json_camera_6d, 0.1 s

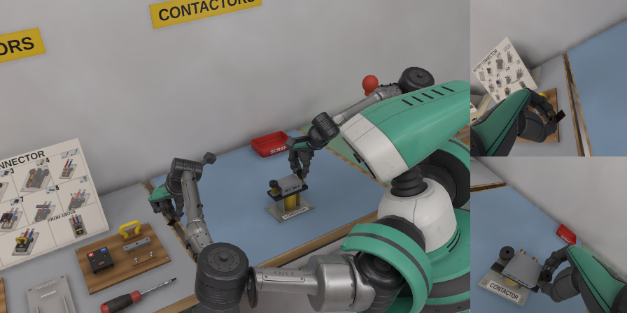R 201 46 1408, 8 86 51, -43 -43 79, 18, tips 15 30 124, 24 63 125, 7 64 125, -10 41 57, -21 40 52. L -169 163 1271, 9 85 51, 76 27 -59, 8, tips 15 -34 125, 24 -58 125, 6 -56 125, -10 -43 56, -22 -42 51. Base. Camera 896, -9 -85 -51
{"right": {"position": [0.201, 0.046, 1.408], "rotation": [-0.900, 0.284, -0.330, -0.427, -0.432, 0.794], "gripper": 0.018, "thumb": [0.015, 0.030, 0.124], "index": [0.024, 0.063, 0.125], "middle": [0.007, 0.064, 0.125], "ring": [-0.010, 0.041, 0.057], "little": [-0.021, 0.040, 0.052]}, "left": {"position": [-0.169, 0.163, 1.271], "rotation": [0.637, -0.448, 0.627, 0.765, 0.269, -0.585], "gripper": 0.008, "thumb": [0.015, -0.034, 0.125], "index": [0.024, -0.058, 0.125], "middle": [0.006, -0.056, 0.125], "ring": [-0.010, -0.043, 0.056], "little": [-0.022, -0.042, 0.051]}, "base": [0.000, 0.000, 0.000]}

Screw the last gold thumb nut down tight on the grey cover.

{"right": {"position": [0.201, 0.046, 1.409], "rotation": [-0.994, 0.035, 0.104, 0.071, -0.519, 0.852], "gripper": 0.004, "thumb": [0.016, 0.045, 0.120], "index": [0.023, 0.056, 0.123], "middle": [0.006, 0.059, 0.124], "ring": [-0.011, 0.042, 0.056], "little": [-0.021, 0.041, 0.052]}, "left": {"position": [-0.169, 0.163, 1.271], "rotation": [0.638, -0.448, 0.627, 0.765, 0.269, -0.586], "gripper": 0.000, "thumb": [0.016, -0.046, 0.121], "index": [0.023, -0.051, 0.122], "middle": [0.006, -0.051, 0.123], "ring": [-0.010, -0.044, 0.055], "little": [-0.021, -0.042, 0.051]}, "base": [0.000, 0.000, 0.000]}
